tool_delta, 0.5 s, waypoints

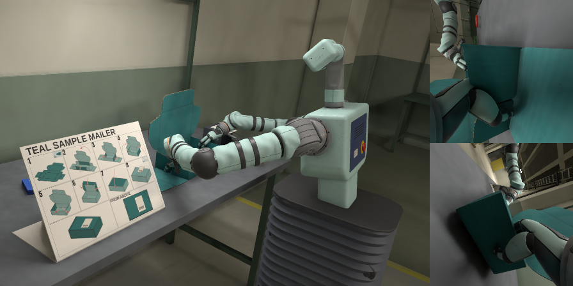R 31 614 1714, -52 85 -5, -48 -34 -81, 8, tips 12 34 102, 18 54 104, 3 56 104. L -100 647 1517, -51 78 36, -61 -4 -79, 0, tips 14 -22 103, 17 -32 101, 4 -32 101. Base. Camera 1441, 4 32 95, 99 -14 0

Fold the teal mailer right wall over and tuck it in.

R500503501499500500492t505523488i500494498m500496499 L506500508501497500500t501478493i498510494m501503498 B500500500
